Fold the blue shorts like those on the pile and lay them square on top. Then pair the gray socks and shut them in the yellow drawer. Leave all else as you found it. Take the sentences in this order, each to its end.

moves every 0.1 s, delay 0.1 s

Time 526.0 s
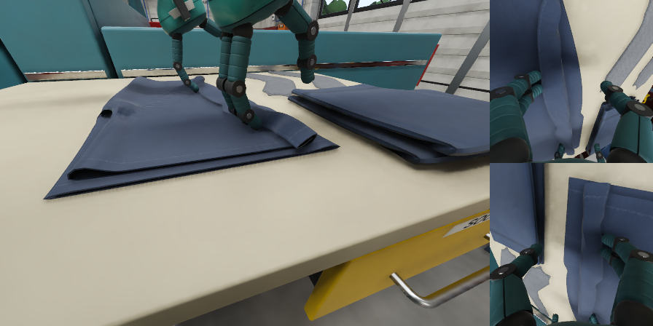C535 R507516315536591522423542452090t500446646i512553646m488553647e556442285 L476515365539591515584458533090t500554646i512447647m488448647e392448316 E523534

R505495504 L506495503
R505494504 L506495503
R506494504e503493498 L507495503
R507494503 L507494502
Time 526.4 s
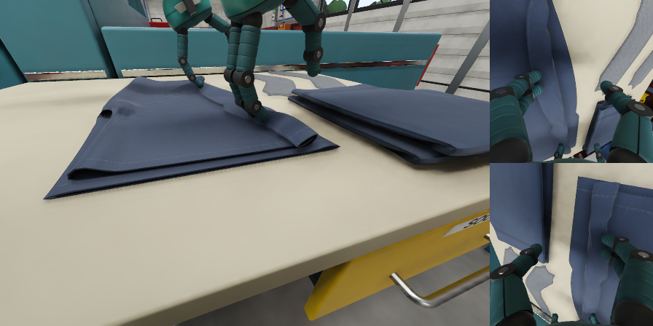C535 R510514316536591522423542452090t500446646i512553646m488553647e558441284 L479513366539591515584458533090t500554646i512447647m488448647e395448317 E523534

L504496501
R501500500
hold
hold
R496500498500500501500t500511500i500491500m500492500 L497501497500499502500t500489500i500508500m500508500
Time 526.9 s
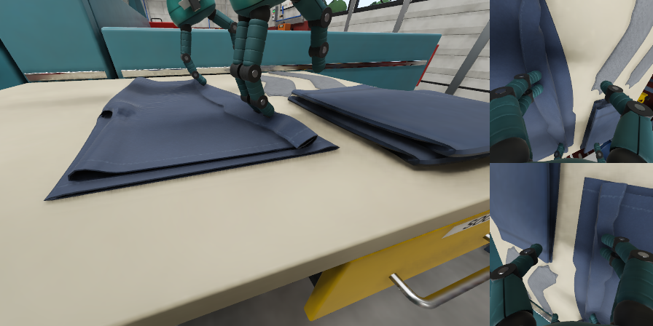C535 R511513317536591522423542452090t500446646i512553646m488553647e559440284 L480512366539591515584458533090t500554646i512447647m488448647e395448318 E523534

R493500495499500503500t500514500i500487500m500488500 L494501493499499503500t500486500i500511500m500512500
R492500494498500503500i500487500m500488500 L492500492499499503500i500511500m500512500
R493500495498500503500i500488500m500488500 L493500492498499504500i500511500m500512500
R493500495498500503500i500488500m500488500 L493501492498499504500i500512500m500512500
